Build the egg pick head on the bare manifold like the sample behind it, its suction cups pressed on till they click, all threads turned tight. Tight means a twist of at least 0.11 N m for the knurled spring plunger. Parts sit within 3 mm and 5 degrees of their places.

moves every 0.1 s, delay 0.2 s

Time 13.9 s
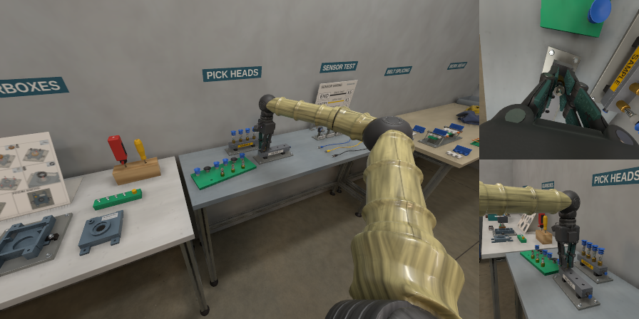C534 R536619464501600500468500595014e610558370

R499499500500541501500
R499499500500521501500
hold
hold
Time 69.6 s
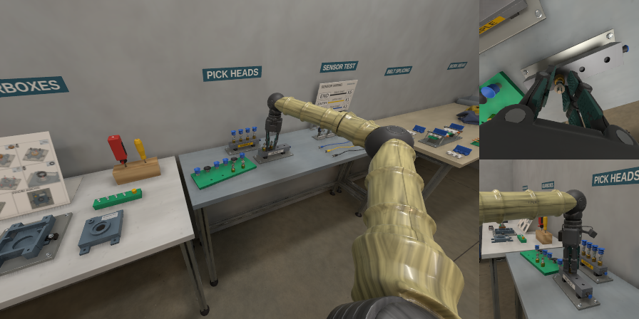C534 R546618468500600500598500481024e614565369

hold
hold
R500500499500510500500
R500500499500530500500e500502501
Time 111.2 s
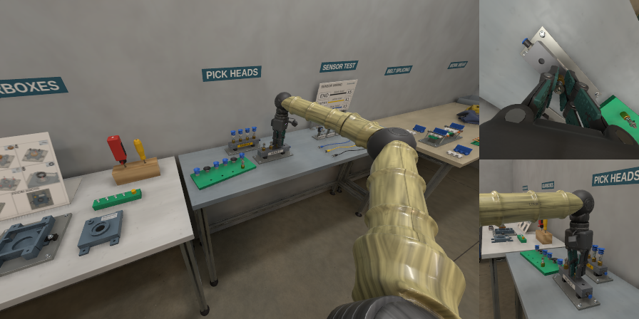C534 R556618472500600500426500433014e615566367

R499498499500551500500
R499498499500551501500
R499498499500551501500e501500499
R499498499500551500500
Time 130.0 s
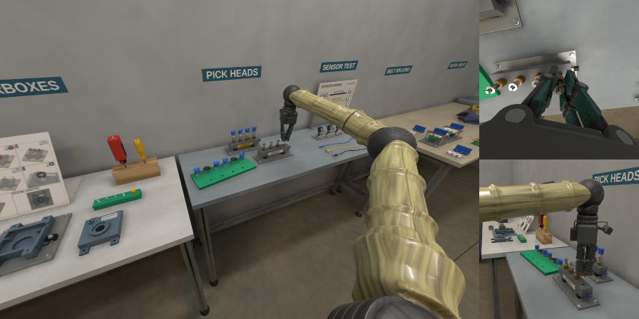C534 R566613477500600500600500498014e615566368

R501509499
R501506500
R500503500
hold
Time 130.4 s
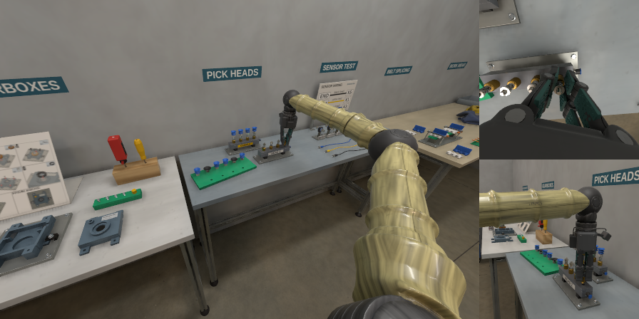C534 R567617477500600500600500499014e616567367

R498499498500500499500
hold
hold
R498499498500521500500e500504501
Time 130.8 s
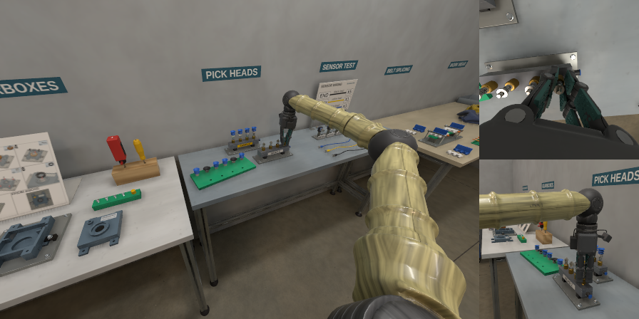C534 R566618476500600500600500499014e615567367

R498499498500542500500
R498499498500550500500
R498499498499550500500e499500500
R498499498499551500500
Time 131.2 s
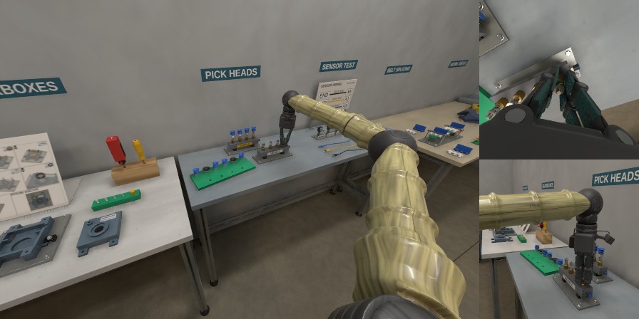C534 R565618476500600501587500451014e615567366

R498499498500550500500e499504502
R498499498500550501500
R498499498500550501500
R498499498499551501500
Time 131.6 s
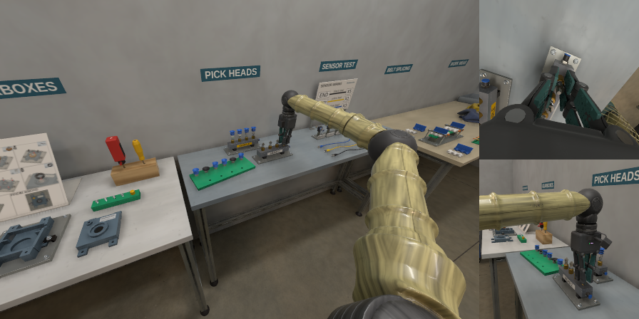C534 R565618476500600500529500404014e614568366

R498498498499551501500e499503501
R498498498500550500500
R498498498500550500500
R498498498500551501500e499502502
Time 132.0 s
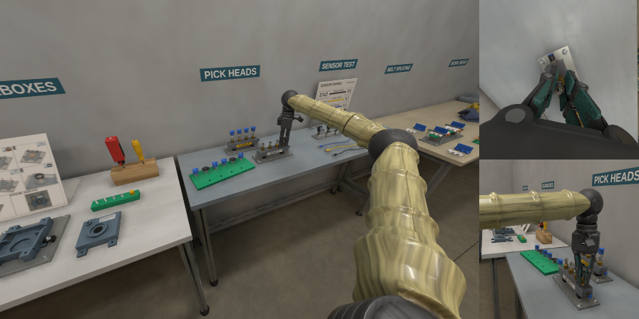C534 R564618475500600500455500411014e613567365

R498498498500551501500
R498498498500551501500
R498498498500551501500e499503502
R498498498500550501500
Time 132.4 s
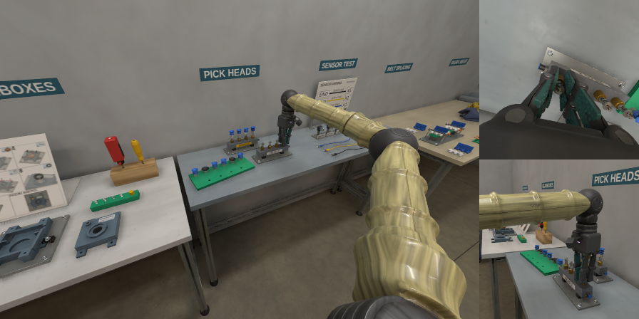C534 R564618475501600500409501459014e613566365

R498498498500550501500
R498498498500551501500e500504501
R498498498500551501500
R498498498500550501500
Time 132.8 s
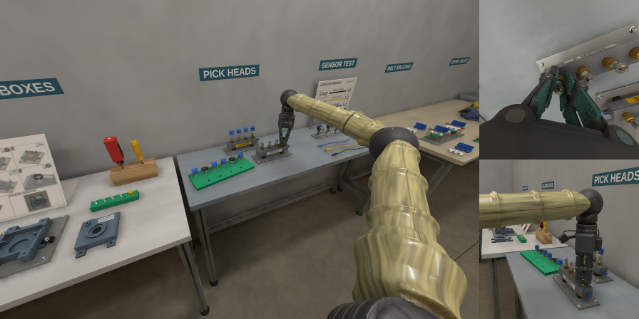C534 R563618475501600500406501534014e612565365

R498498498500550501500e501504499
R498498498500550501500
R498498498500551501500
R498498498500551501500e501504499
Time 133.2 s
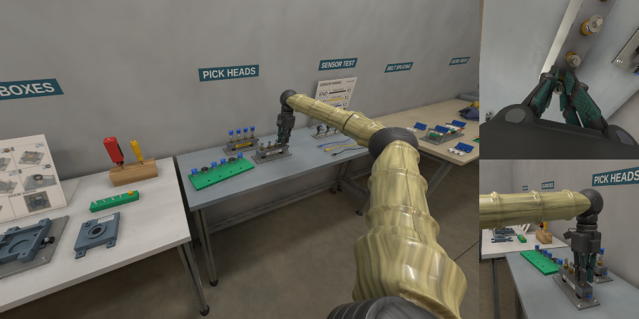C534 R563618474501600500464501593014e611566365

R498498498500551501500
R498498498500551501500e500505501
R498498498500541501500
R498498498501522501500
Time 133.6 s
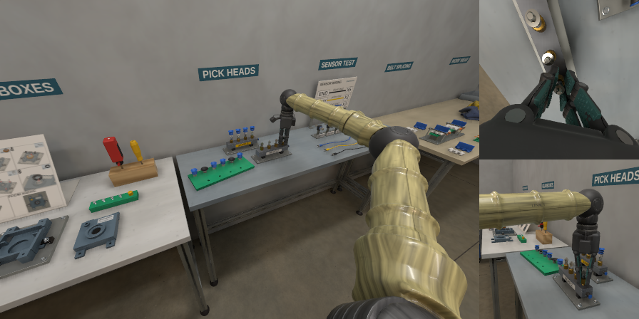C534 R562618474501600500539500592014e611565364

hold
hold
R498498498500499500510
hold
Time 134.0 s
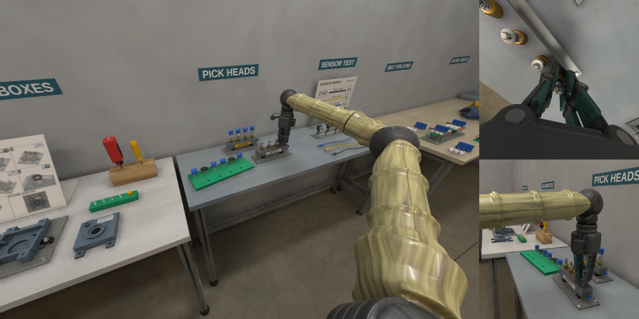C535 R562618474500600500556500583014e611565364

hold
hold
R500501500500498500500
R501501500500481500500
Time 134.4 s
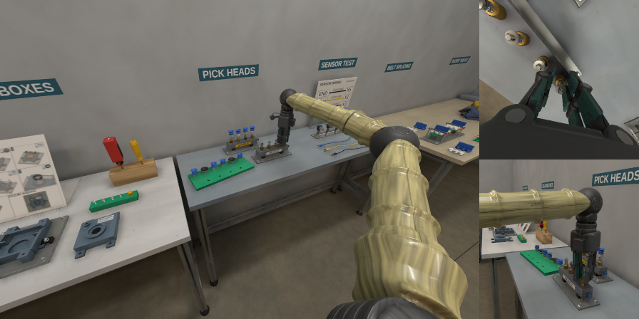C534 R562617474500600500555500583024e611565365

R501501500500461500500e500506501
R501501500500451500500
R502502500500448500500
R502502500500448500500e500505501
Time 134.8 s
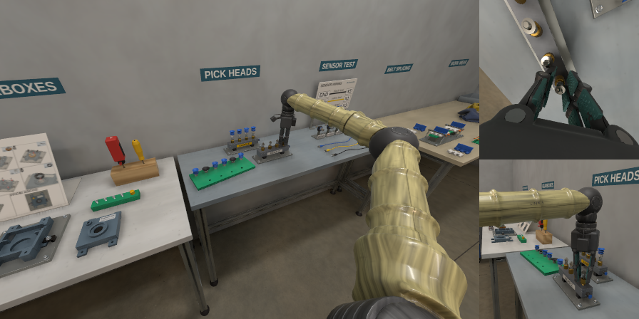C534 R564617475500600500520500598024e614565366

R501501500500449500500
R502502500500450500500
R502501501500449500500e499503501
R502501501500449499500
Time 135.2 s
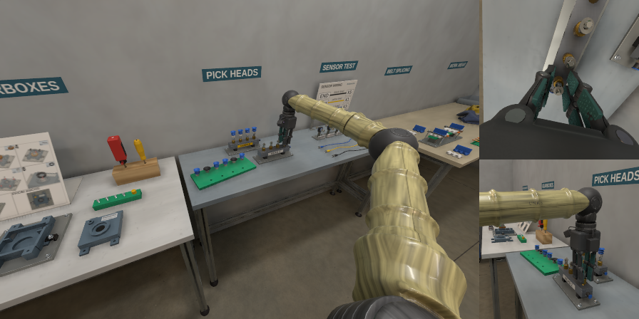C534 R566617476500600500446500584024e616566367

R501501501500449499500
R500499500500448500500e500501500
R499498498500449500500
R498498498501449500500
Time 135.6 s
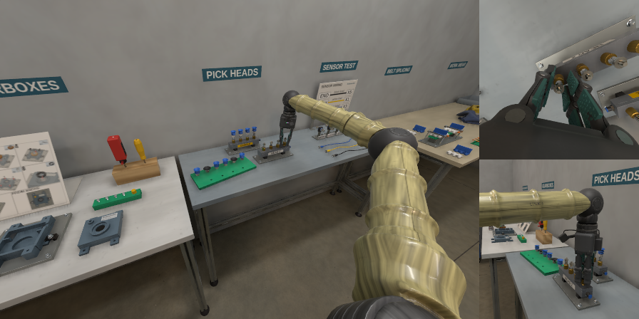C534 R567617477500600500402500522024e615566367

R497498499501449499500e500502500
R498498498500450499500
R498499498500449499500
R498498499501449500500e501503500
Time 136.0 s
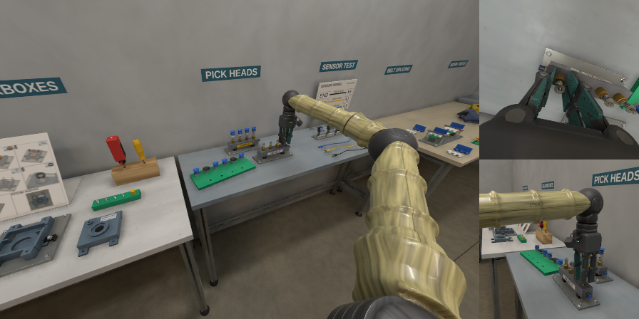C534 R566617476500600500420500440024e614566367

R499499499500449500500
R500500499500449499500
R499500499500449500500e500503500
R500500499500449500500
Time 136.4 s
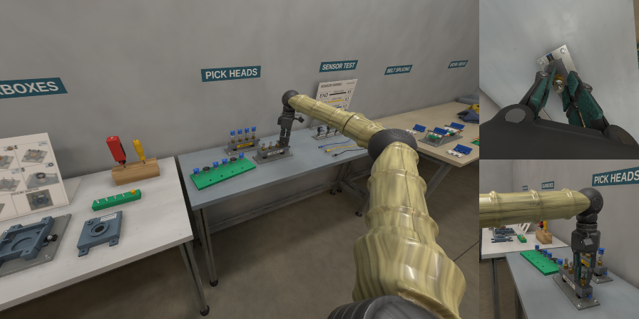C534 R566617476500600500475500403024e615567367

R501500500501450500500
R500500500501449500500e501503500
R501500499500449499500
R501501500500450499500
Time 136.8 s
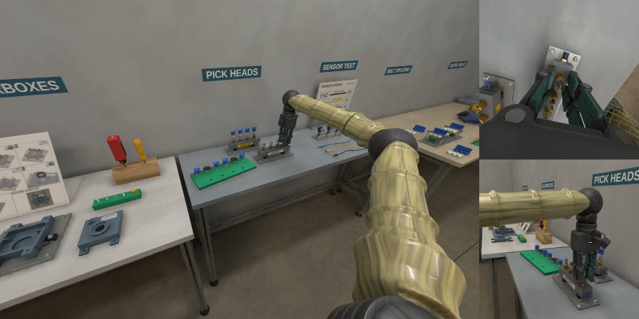C534 R566617477500600500550500413024e616566367

R500500500500449500500e500501500
R500500500500449500500
R500500499500457500476e500504501
R499498499500477500500
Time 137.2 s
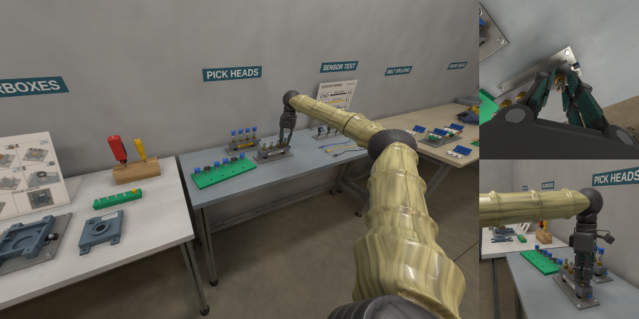C534 R567617477500600500598500482024e616567368

R499499499500493500500
hold
R498498499501508500500
R498498499500528500500
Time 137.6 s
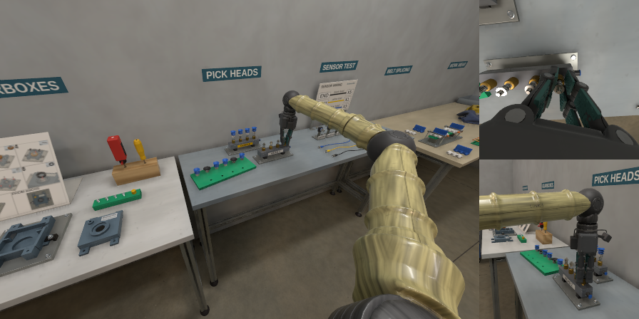C534 R567618477500600500600500503014e615568367

R498498499500544500500
R499498498500550500500e500501501
R499498498500552500500
R499498498500552500500
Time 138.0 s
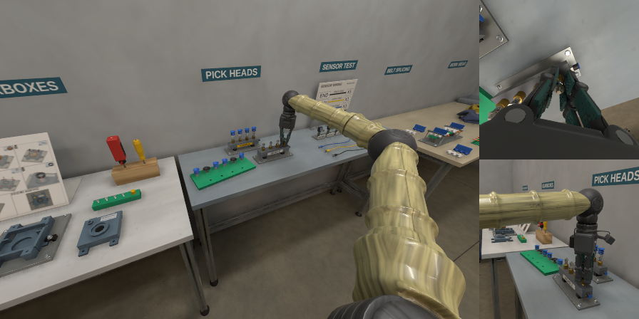C534 R566618476500600500591500457014e615567367

R498498499500551500500e498501502
R498498499500550500500
R498498499500550501500
R499498498500551501500e501503500
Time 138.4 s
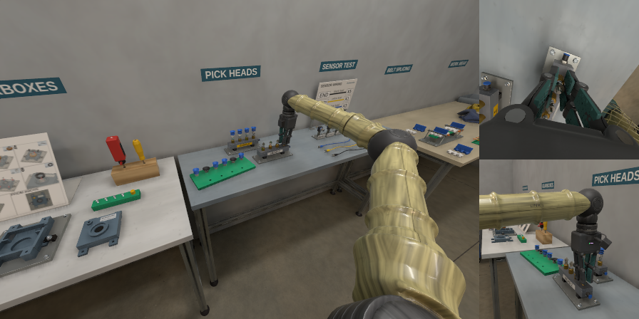C534 R565618476500600500535500406014e614567366

R499498498500551500500
R499498498500551500500
R498498499500551501500
R498498499500551501500e500502500
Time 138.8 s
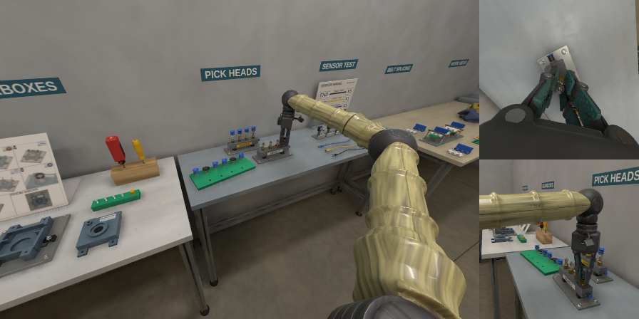C534 R565618476501600500459500409014e614567366

R498498499500551500500
R499498498500551501500e501503500
R499498498500551501500
R499498498500551500500
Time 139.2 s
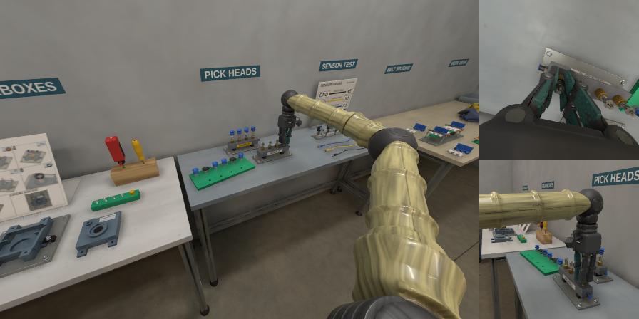C534 R564618475501600500407501463014e613566366

R498498499500551500500e498503502
R498498499500550501500
R498498499500551501500
R499498498500551501500e500501501
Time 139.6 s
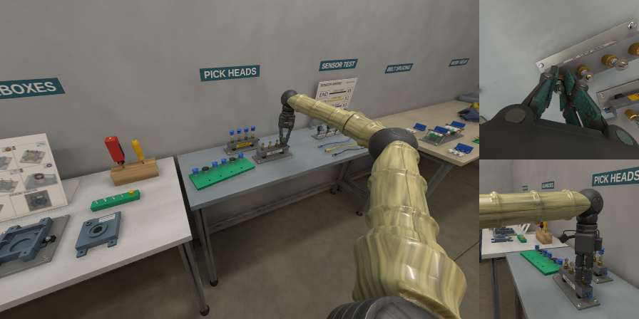C534 R564618475501600500408501538014e613566366

R499498498500551501500
R499498498500551501500e501504500
R498498499500551501500
R498498499500550501500
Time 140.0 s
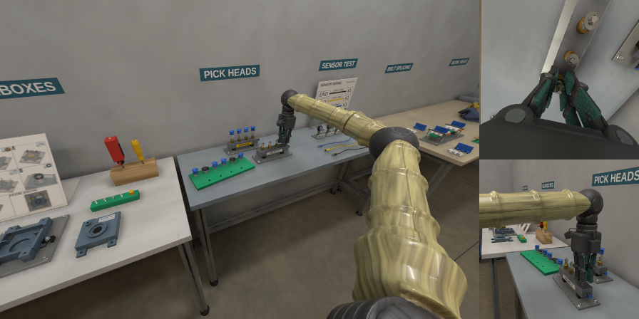C534 R564618475500600500470500595014e613566365

R498498499500550500500e500502499
R499498498500551500510
R499498498500536501500
R499499499500515501500
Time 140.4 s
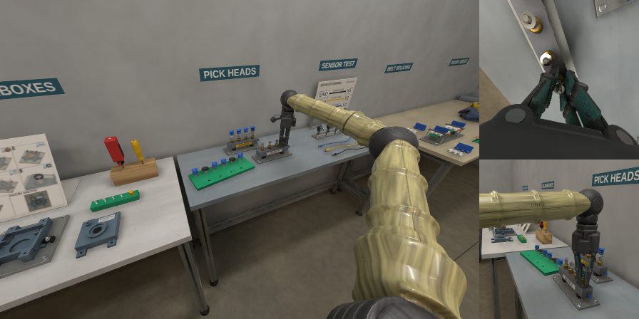C534 R564618475501600500544500590020e612565365

R499501499500503500500
R500502500
R501502500
hold
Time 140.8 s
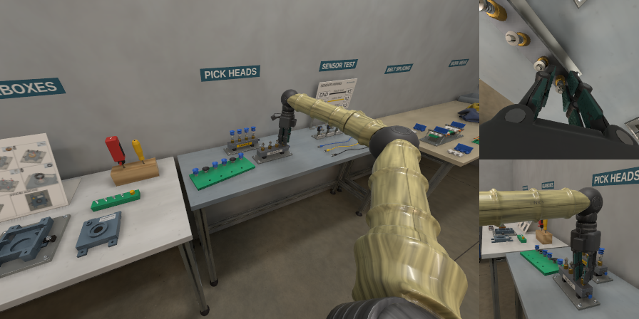C534 R564617475500600500556500583024e614564366

hold
R502502500500479500500e501506500
R502502500500457500500
R502501500500450500500
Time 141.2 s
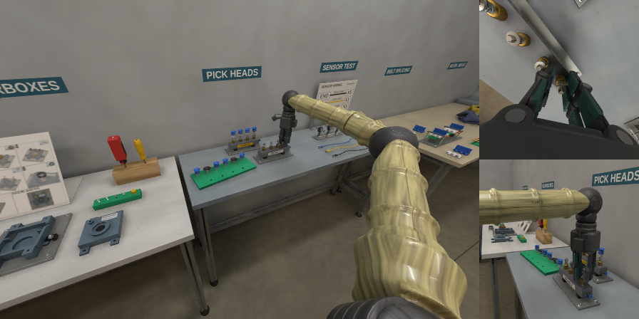C534 R567617477501600500545499590023e616566368

R501500500500449500500e500502500
R499498499500449500500
R498499499500449499500
R498498498501449499500e501503500
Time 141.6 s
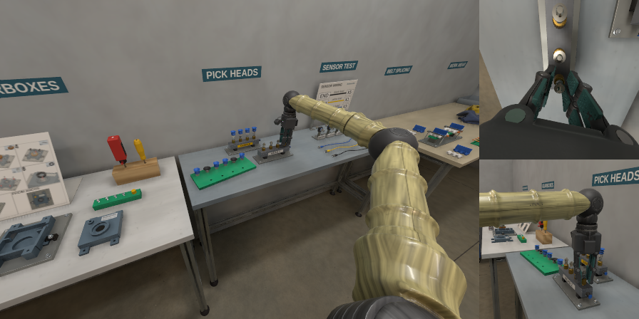C534 R567618477500600500470500595024e615566367

R498498498501450500500
R498499499500449500500
R498498499500449499500e498502502
R498499499500450499500
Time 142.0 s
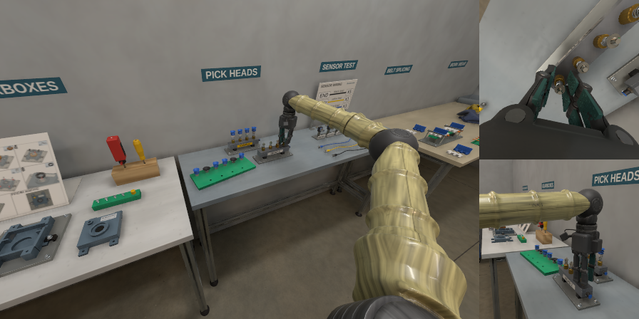C534 R566618476500600500417500556024e615567366

R500500499500450500500
R500499499500449500500e500502500
R500499499501449500500
R500500499501449500500
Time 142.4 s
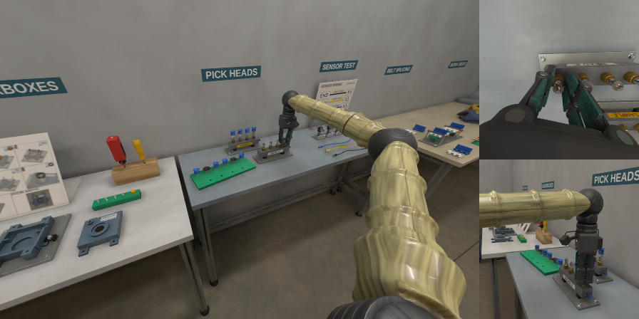C534 R566618476500600500402500482024e615566367

R500500500500449499500e499504501
R500500500500449499500
R500501500500449500500
R501500499500449500500
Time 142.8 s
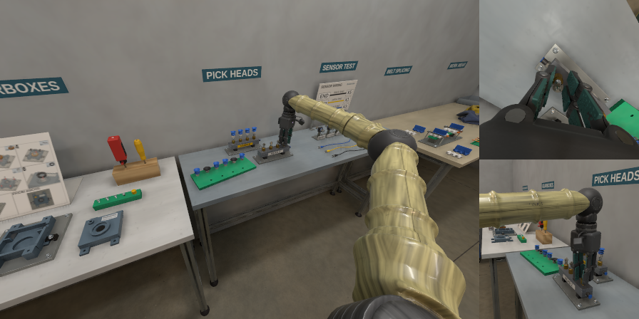C534 R566618477500600500442500419024e616567367

R500499499500449500500e500504500
R500499500501449500500
R500500500501450500500
R499498499500450499500
